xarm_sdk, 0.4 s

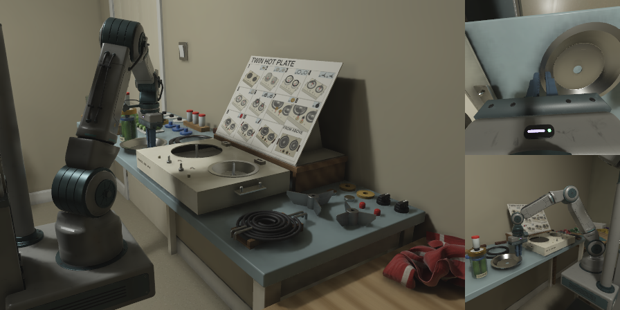R 363 407 34, 0 -1 -100, -4 100 -1, 11. Base. Camera -83 -899 412, 49 82 -29, 86 -51 0
arm.set_servo_cartesian([362.8, 407.0, 34.1, -179.7, -0.3, -177.8])
arm.set_gripper_position(88)
base.move(0.0, 0.0, 0.0)

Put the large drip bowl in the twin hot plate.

arm.set_servo_cartesian([364.4, 400.2, 82.6, -179.8, -0.2, -177.9])
arm.set_gripper_position(0)
